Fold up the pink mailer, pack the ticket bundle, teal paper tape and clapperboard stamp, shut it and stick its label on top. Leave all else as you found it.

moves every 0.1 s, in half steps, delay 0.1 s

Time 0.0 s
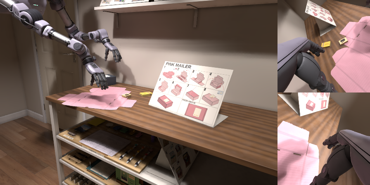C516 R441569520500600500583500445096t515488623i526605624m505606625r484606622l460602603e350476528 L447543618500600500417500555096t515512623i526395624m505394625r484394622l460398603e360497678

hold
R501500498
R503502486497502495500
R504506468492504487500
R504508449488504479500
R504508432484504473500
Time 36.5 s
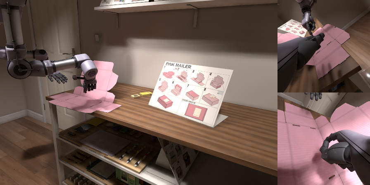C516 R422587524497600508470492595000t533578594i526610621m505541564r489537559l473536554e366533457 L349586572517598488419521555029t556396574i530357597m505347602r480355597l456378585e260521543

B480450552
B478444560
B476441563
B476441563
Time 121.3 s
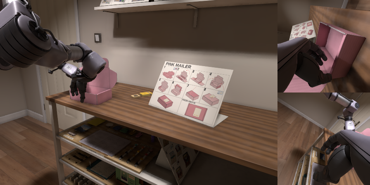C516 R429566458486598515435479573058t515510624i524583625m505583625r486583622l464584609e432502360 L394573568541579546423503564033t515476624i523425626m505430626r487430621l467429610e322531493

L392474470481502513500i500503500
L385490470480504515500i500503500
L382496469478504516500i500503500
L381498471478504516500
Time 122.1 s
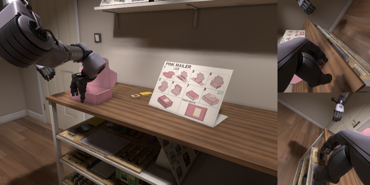C516 R429567458486598515435479573058t515510624i524583625m505583625r486583622l464584609e432502360 L344567554523595519424505565031t515476625i523430626m505430626r487430622l467429610e276527496

L383498472478504516500
L383498472478504516500
L384498470478504516500
L389498472480502515500
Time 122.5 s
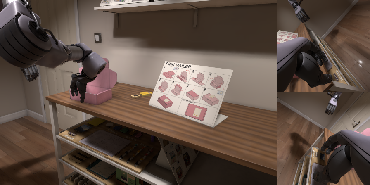C516 R429567458486598515435479573058t515510624i524583625m505583625r486583622l464584609e432502360 L319567547512599503426506567031t515476625i523430626m505430626r487430622l467429610e248508504

L430498483487500508500
L477500494494500504500
hold
L502500501
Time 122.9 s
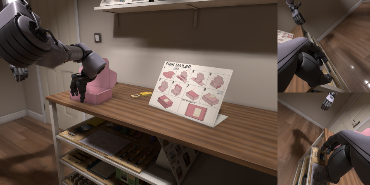C516 R429567458486598515435479573058t515510624i524583625m505583625r486583622l464584609e432502360 L306567543506600496425507566031t515476625i523430626m505430626r487430622l467429610e237491509

hold
hold
B501498500
B502494498
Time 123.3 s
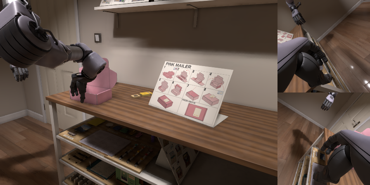C516 R429567458486598515435479573058t515510624i524583625m505583625r486583622l464584609e432502360 L306567544506600496426507566031t515476625i523430626m505430626r487430622l467429610e237491509

B504487496
B507479494
B510471492
B512465490
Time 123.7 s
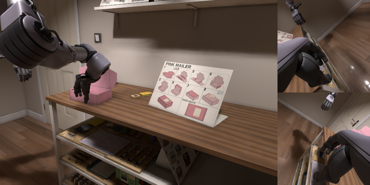C516 R436567455486598516436479574058t515510624i524583625m505583625r486583622l464584609e436502358 L314567542506600495426507567031t515476625i523430626m505430626r487430622l467429610e243491509

B514459488
B516454486
B518449485
B519444484
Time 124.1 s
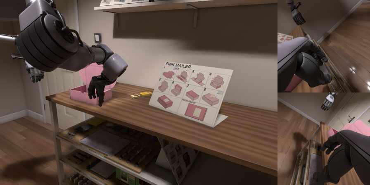C516 R455567447487598516439479576058t515510624i524583625m505583625r486583622l464584609e451502350 L337567539505600495429507570031t515476625i523430626m505430626r487430622l467429610e263491508

B521439482
B521436481
B522435481
B523432481
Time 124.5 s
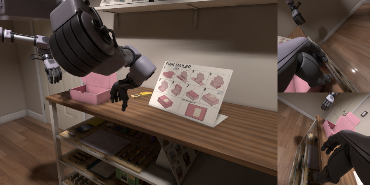C516 R486567432488598517443479580058t515510624i524583625m505583625r486583622l464584609e478502335 L373567531505600495433507574031t515476625i523430626m505430626r487430622l467429610e301491504

B523431480
B523431480
B523433480
B522434481
